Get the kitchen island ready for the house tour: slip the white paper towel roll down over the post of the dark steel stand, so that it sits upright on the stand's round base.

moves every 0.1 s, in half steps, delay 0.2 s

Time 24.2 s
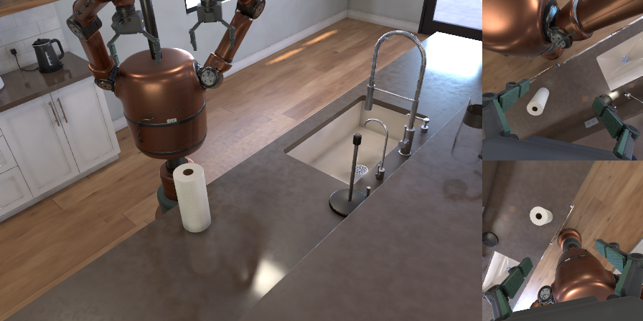C537 R397656610500600500400500500138e339633660 L461670668500600500600500500138e502647732

hold
L500504497502498501500
L499512492502494504500e511506489
L498526480505486509500e529514472
L497544468506476515500e551526454
L496558456510468520500e565536439
L495568451511464521500e568544439
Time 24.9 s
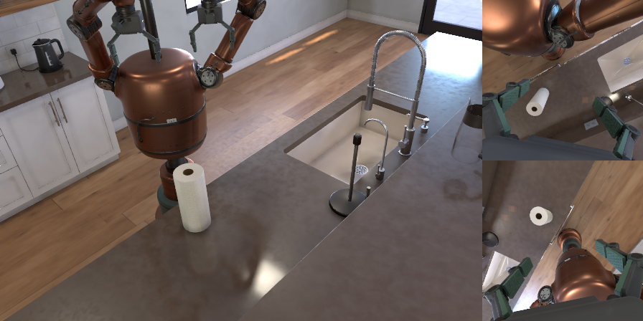C537 R396656610500600500400500500138e339633660 L461672666497600501600503505138e506649729

L493570447512462524500
L492572445512460524500
L491570447510460526500
L492570448512460524500
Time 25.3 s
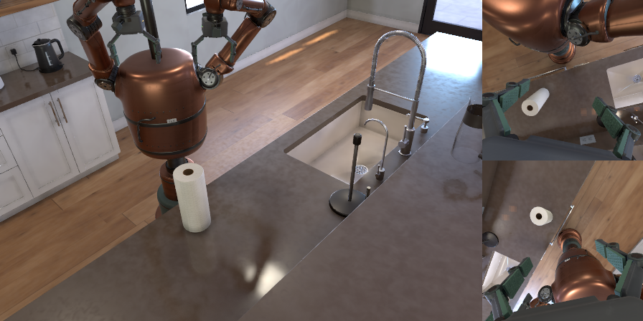C537 R397656610500600500400500500138e339633660 L460684657483598506595515527138e516655720

L493570447512462524500
L495572445512460524500e536540480
L493572447510460526500e538544481
L492570445510460526500e539548482
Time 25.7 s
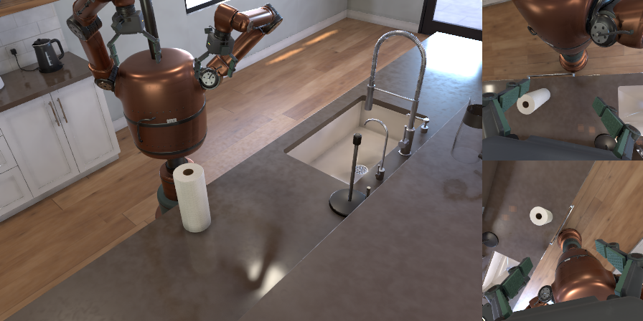C537 R397656610500600500400500500138e339633660 L459694649470595507585524547138e521660716

L491570447512462524500e539550480
L492572445512462524500e536552480
L492572445512460524500e535552484
L492570445510460523500e526540492
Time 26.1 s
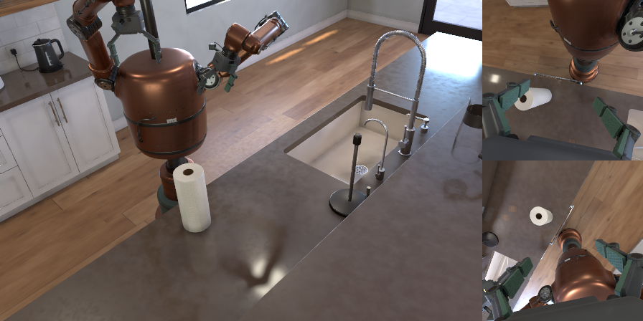C537 R397656610500600500400500500138e339633660 L458708639452588505565531569138e528669712

L492570445510460523500e519532495
L492570445510460523500e515526497
L492572445512460524500e515526494
L492570445512460524500
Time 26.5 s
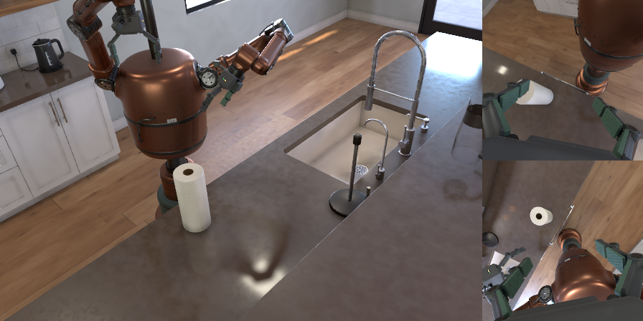C537 R397656610500600500400500500138e339633660 L457719630442581499545533583138e532674711

L492572445512460524500
L490570444510460523500
L490572444510460523500
L489572446512460524500
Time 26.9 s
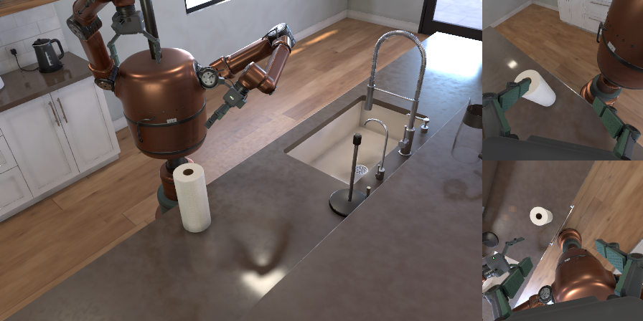C537 R397656610500600500400500500138e339633660 L456732621431572490519531593138e535680709

L489572446512460524500
L491572447512460524500
L489572446510460523500
L488572447513460523500
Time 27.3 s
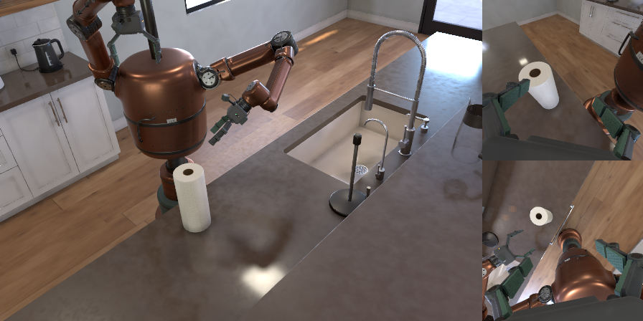C537 R397656610500600500400500500138e339633660 L454744612425563478493525597138e538688706

L485572448513460523500
L485572448512460524500
L485572451510460523500
L482568455510462520500
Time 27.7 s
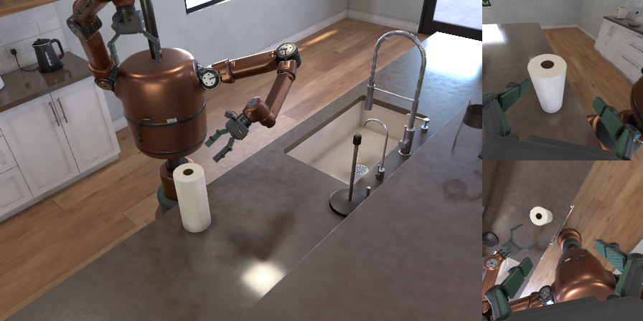C537 R397656610500600500400500500138e339633660 L452758601424553463465513593138e542704701

L481554465509468517500
L483540476507476513500
L490522487504486508500
hold
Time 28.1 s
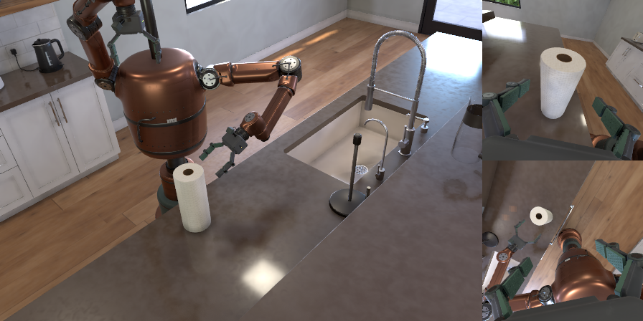C537 R397656610500600500400500500138e339633660 L449770594427547450445502583138e544717698

L498502499
hold
hold
L498500499
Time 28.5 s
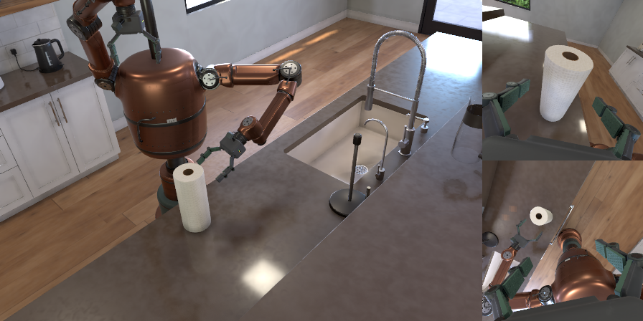C537 R397656610500600500400500500138e339633660 L448772593428545448441500581138e544719697

L494504495
L484510488
L468520475
L453530463
L439538455
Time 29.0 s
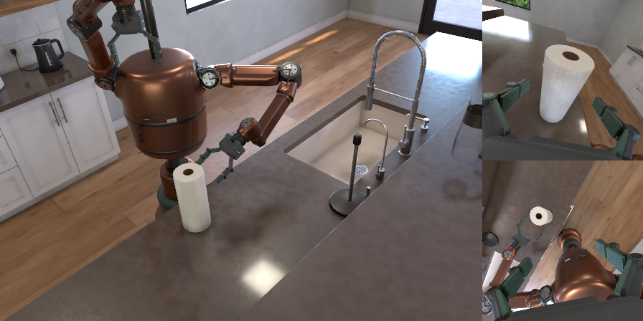C537 R397656610500600500400500500138e339633660 L447773592428545448441500581138e544720696

L431542452
L430542450
L433540453
L441536459
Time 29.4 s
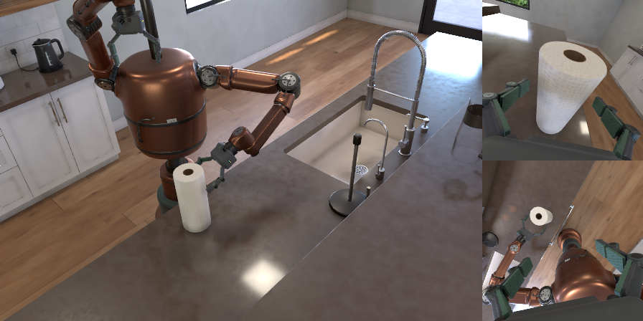C537 R397656610500600500400500500138e339633660 L435780583427545448442500581138e540728680

L452530467
L464522475
L475514483
L486508492
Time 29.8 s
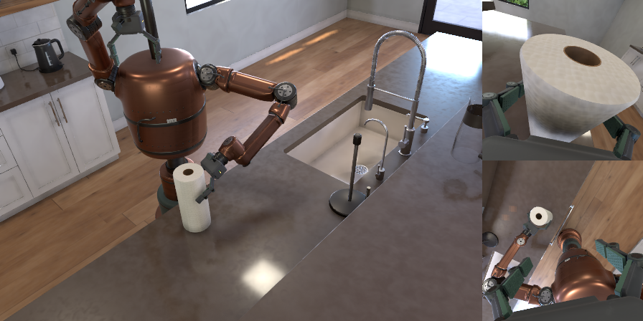C537 R397656610500600500400500500138e339633660 L427786577427545448442500581138e536731670

hold
hold
L498500499500498500471
L498500499
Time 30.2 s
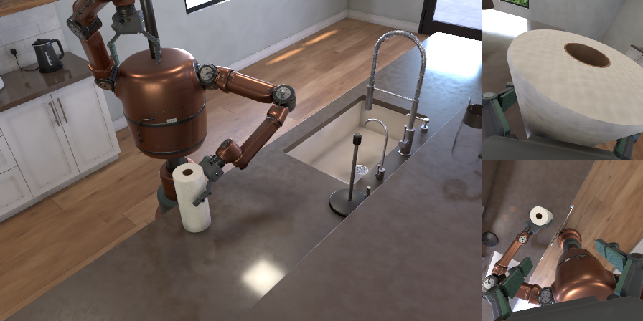C537 R397656610500600500400500500138e339633660 L424787575428545448441500581138e534732666

hold
hold
hold
hold
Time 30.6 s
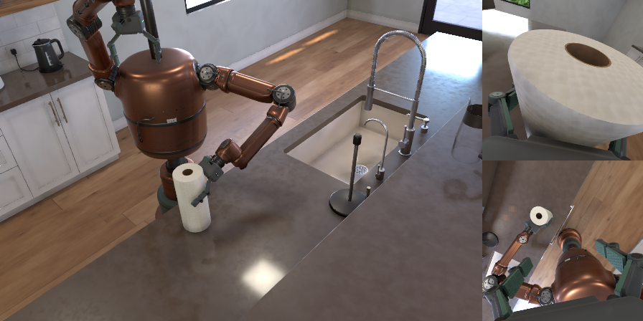C537 R397656610500600500400500500138e339633660 L424787575428545448441499581120e534732666

hold
hold
hold
hold
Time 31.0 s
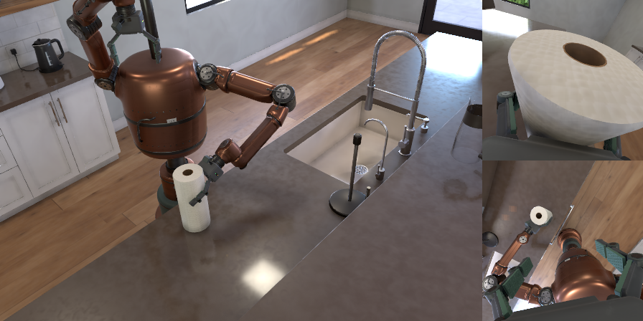C537 R397656610500600500400500500138e339633660 L424787575428546447441500581113e534732666

hold
L500490500
L500478500
L504450501
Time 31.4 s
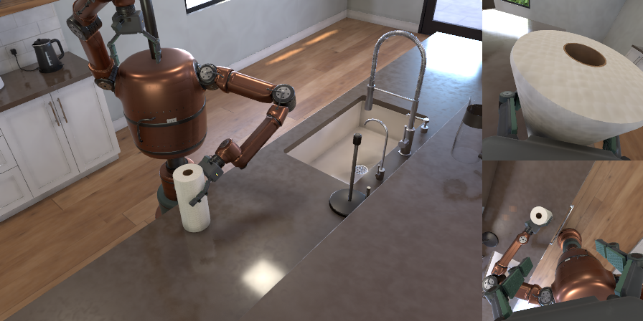C537 R397656610500600500400500500138e339633660 L424787575428546447441500581111e534732666

L512426501
R498498503 L523398503498498499500
L538384504500492500500
L552376505500486500500
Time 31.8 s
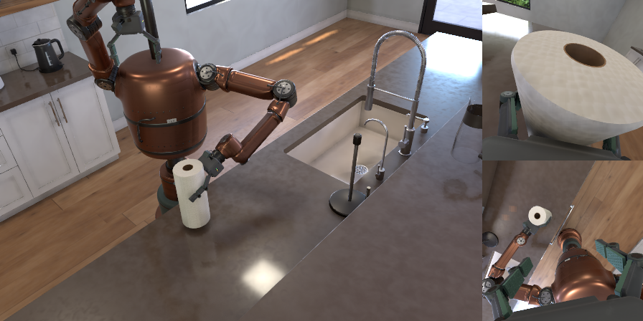C537 R397656610500600500400500500138e339633660 L425779575428545447441500580111e535726667

L563378506500478500500
L571386507500474500500
L572394508500472500500
L573404507500470500500
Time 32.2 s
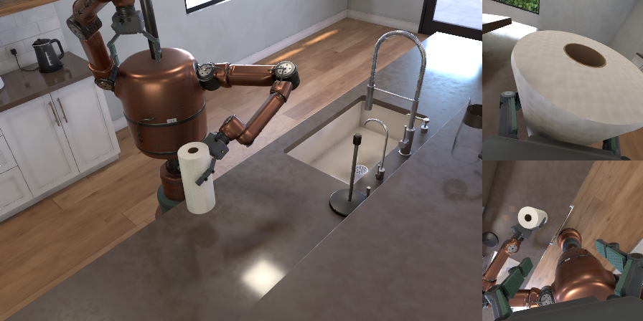C537 R397656610500600500400500500138e339633660 L435758576433545441433500575111e537709674

L573414507501470498500e497426572
L576418506501468498500
L589414506501462498500
L598412505501456498500
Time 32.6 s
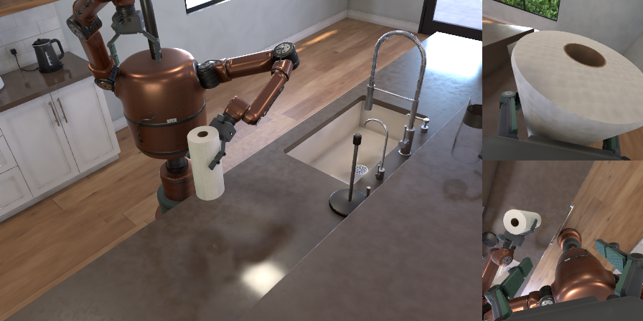C537 R397656610500600500400500500138e339633660 L449741577446545429420500560111e537690690

L605410506500452500500
L608414505500450500500
L608420508501452498500
L606424507501452498500
